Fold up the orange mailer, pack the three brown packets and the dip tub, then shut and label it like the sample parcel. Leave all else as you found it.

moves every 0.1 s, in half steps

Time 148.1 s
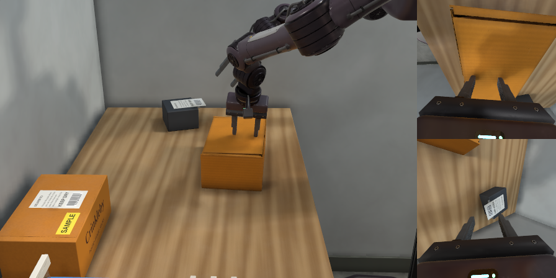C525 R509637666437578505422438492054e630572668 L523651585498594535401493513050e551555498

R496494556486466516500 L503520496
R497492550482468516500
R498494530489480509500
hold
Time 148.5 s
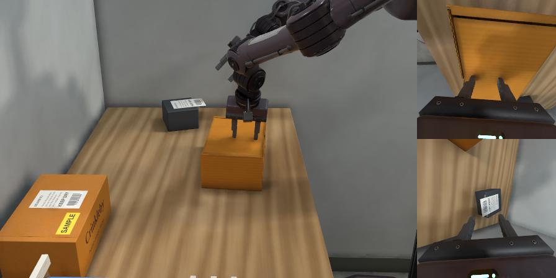C525 R508636677431571484432429483054e628568673 L523652585499594535401494513050e551555499

hold
hold
hold
hold
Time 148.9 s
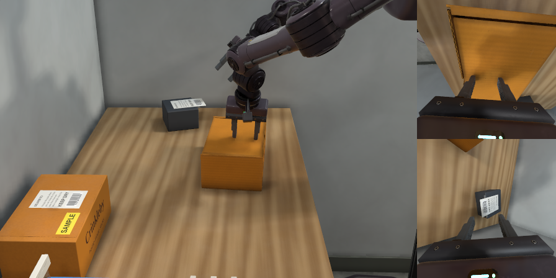C525 R508636677431571483432429482054e628568673 L523652585499594535401494513050e551555499

R466536499498500500500 L501474496
R431572500 L495438495500500502460e484470482
R422576495 L478416495504500501460e481460475
R431572490500500500500 L471414490506500499460e485460476
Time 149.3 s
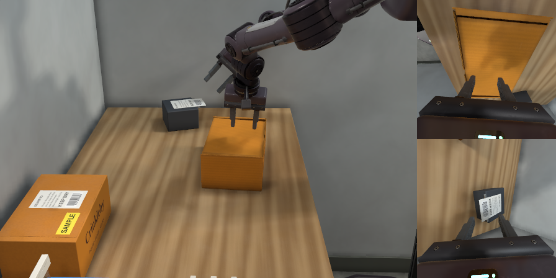C525 R496648677431571482431429483054e611572667 L520641585498593535401493513050e549550495

R445556486e387482460 L460414484510500497500
R461538488e400474464 L448416481512500498461
R480520497 L440420479513500496500
R495506495502500500460 L436424481513502496500
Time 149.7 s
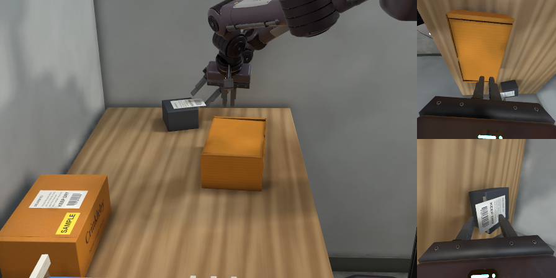C525 R486658676431570482432429483054e592568660 L509623581501590543401495513008e547542489

R502498498502500500460 L454446485510500497500
R504494499500500500460 L485478492
hold
R505496497500500500460
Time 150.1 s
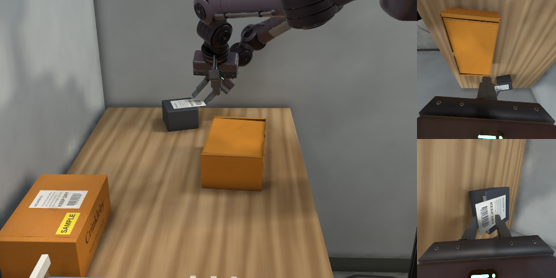C525 R486659676431571482432429483031e591568660 L503616580502588547401495512000e546539488

R505496495500500500469 L502500498
hold
hold
hold
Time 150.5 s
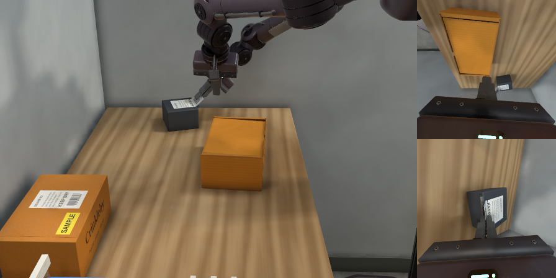C525 R485657676430569482433428483000e591568660 L503616580502588547401495512000e546539489

R512508500
hold
hold
hold
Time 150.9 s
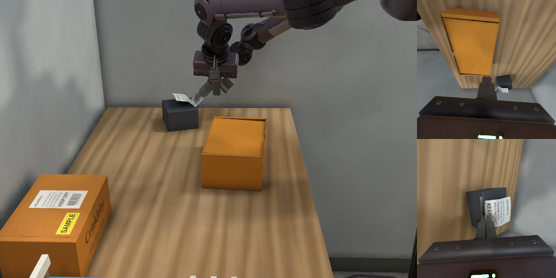C525 R485657676430569482433428483000e591568660 L503616580502588547401495512000e546539489

hold
hold
R512508500
L502498500
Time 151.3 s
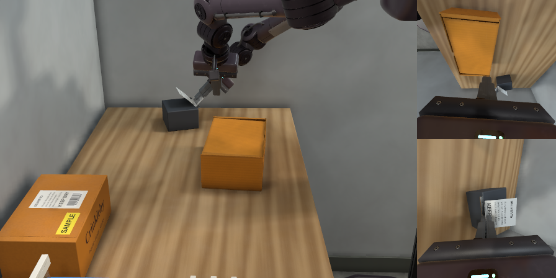C525 R485657676430569482433428483000e591568660 L503616580502588547401495512000e546539489

hold
hold
R513476494497502510500
R518444488495502522500
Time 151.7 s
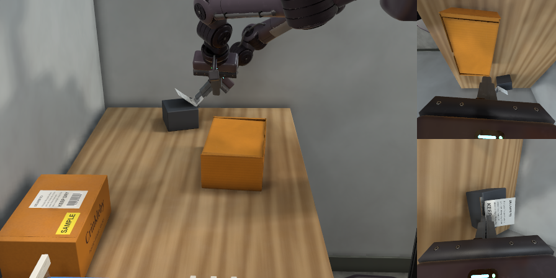C525 R486656675428567481435426484000e595570661 L502617580502588547401495512000e546539489

R520426471495504523500e596536509
R527432449495506520500e589542482
R531442436498510514500e583542469
R537456424506518497500e578536465
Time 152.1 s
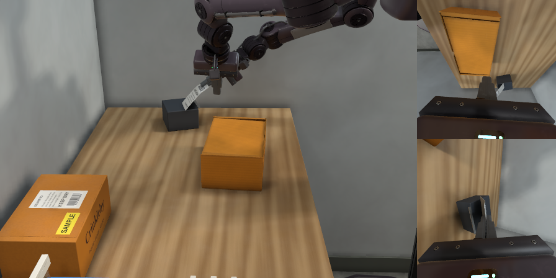C525 R491642666418555483446417489000e618578659 L503616580502588547401495512000e546539489

R544470415515526482500e566530461
R549472408517530476500e550524459
R555470399515532478500e536520459
R556468393514528486500e523514469
